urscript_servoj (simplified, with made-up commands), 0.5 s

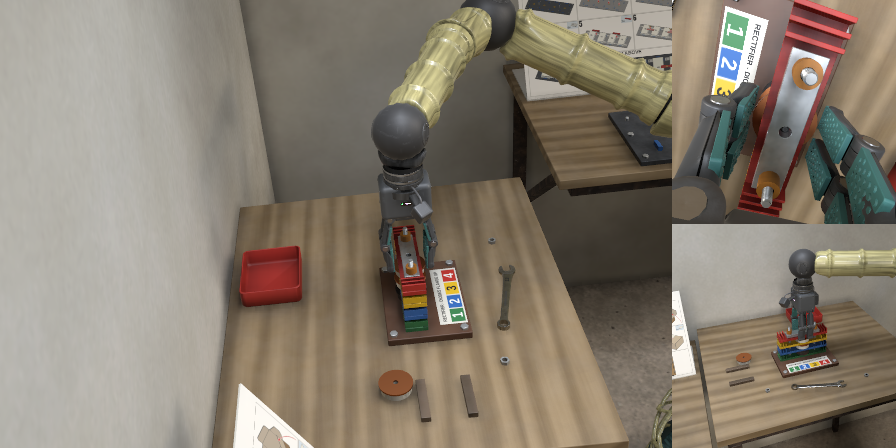R joints 119 38 74 97 -67 -89 -22, 750 -136 113, 0 1 -100, 98 -21 0, 52. Torso joints 432. Camera 1057 947 951, -14 -82 -56, -96 24 -11
servoj([2.0842, 0.6660, 1.2837, 1.6981, -1.1718, -1.5575, -0.3817])
rq_move(136)
set_torso([0.432])

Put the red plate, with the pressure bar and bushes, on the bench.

servoj([2.0885, 0.6652, 1.2800, 1.7018, -1.1771, -1.5548, -0.3790])
rq_move(227)
set_torso([0.431])
